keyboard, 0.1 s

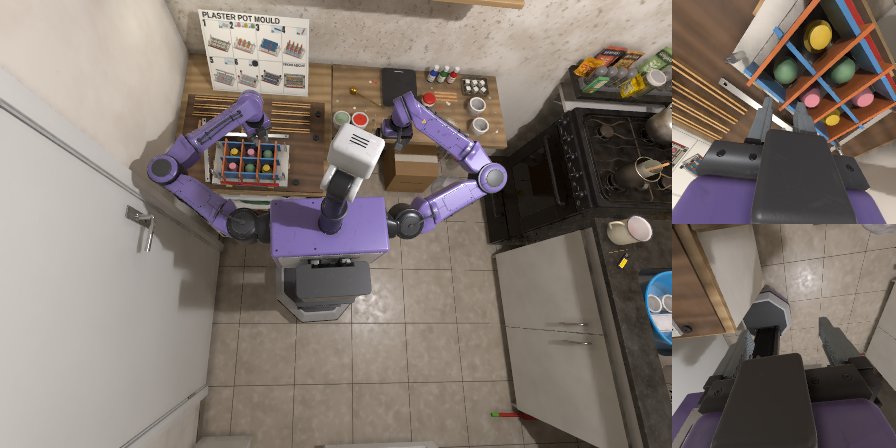R 287 964 581, 0 100 0, 100 0 6, 94. L -194 1077 641, 1 100 -1, -84 1 -54, 32. Base. Camera 1193, 9 96 27, 100 -10 0

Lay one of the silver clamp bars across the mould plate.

L> a13 w9 q8
